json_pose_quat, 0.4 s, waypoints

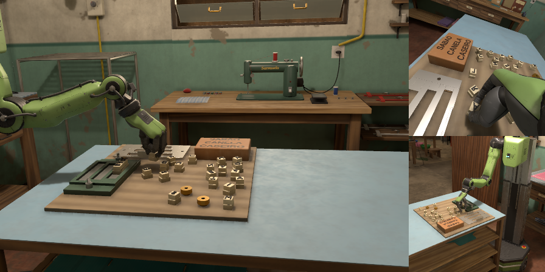R 566 -173 51, -2 28 -96, 87 -47 -16, 8, tips 15 30 124, 15 62 126, 6 44 71, -10 40 63. Base. Camera 576 -1283 407, 12 95 -27, 99 -13 -3
{"arm": {"position": [0.566, -0.173, 0.051], "rotation": [0.129, -0.856, -0.496, -0.065], "gripper": 0.008, "thumb": [0.015, 0.030, 0.124], "index": [0.015, 0.062, 0.126], "middle": [0.006, 0.044, 0.071], "ring": [-0.010, 0.040, 0.063]}, "base": [0.000, 0.000, 0.000]}

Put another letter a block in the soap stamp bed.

{"arm": {"position": [0.547, -0.243, 0.085], "rotation": [0.119, -0.917, -0.371, -0.083], "gripper": 0.000, "thumb": [0.016, 0.034, 0.123], "index": [0.016, 0.058, 0.125]}}
